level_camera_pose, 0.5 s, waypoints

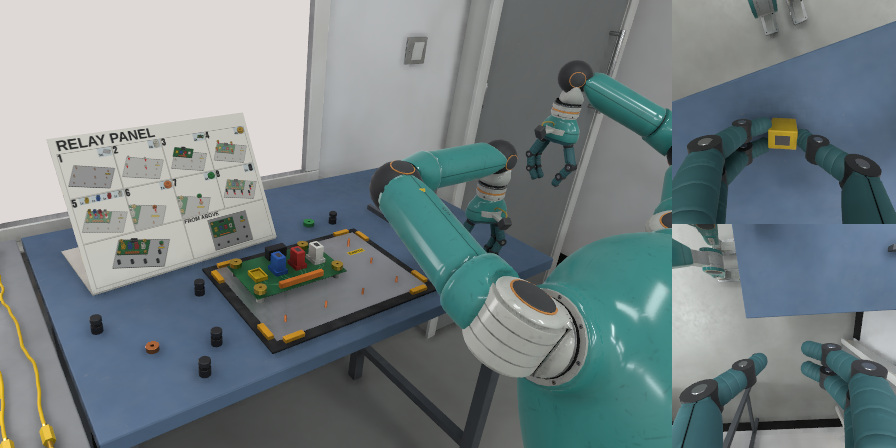R 541 446 1191, -1 100 0, -57 0 82, 34, tips 0 -26 146, 12 25 146, -12 25 147. L 363 590 1042, 0 100 0, -97 0 -24, 22, tips 0 19 145, 12 -20 146, -12 -20 146. Base. Camera 623, 4 46 89, 100 -8 0
R635612548499600500443500582034t500500500i500500500m500500500 L591648511500600500403500476022t500500500i500500500m500500500 B500500500

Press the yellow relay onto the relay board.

R635612548499600500443500582033t500501499m500499499 L586639509500600500405500470007t500478490i500518494m500519493
